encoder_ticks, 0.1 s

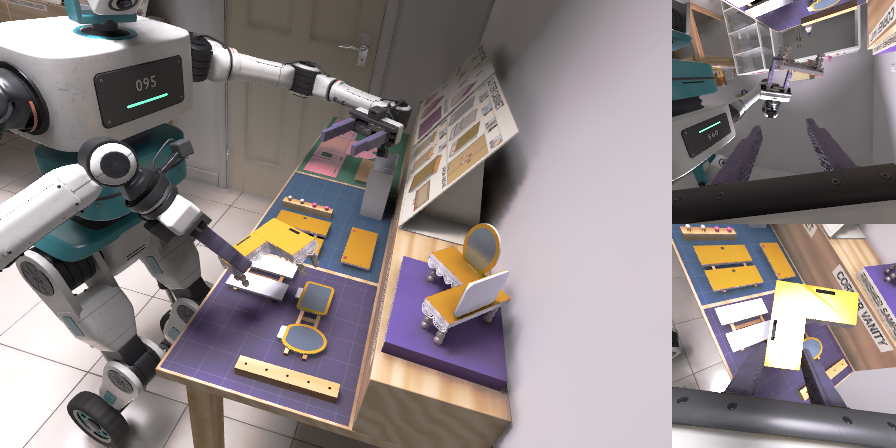R joints 49 54 -45 139 -118 78 2, 423 -113 953, 47 43 -77, 86 -42 29, 53. L joints 72 54 -71 67 -11 93 89, 478 195 1085, -23 -97 -1, 97 -23 0, 70. Torso joints 327. Base. Camera 734 -554 1441, -24 77 -59, 91 40 15
2606,2665,1539,3628,707,2941,2072,53,2864,2667,1236,2806,1918,3102,3060,70,327,0,0,2048

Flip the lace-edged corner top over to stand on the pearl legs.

2628,2635,1528,3623,716,3023,2174,43,2864,2667,1236,2806,1918,3102,3060,70,327,0,0,2048
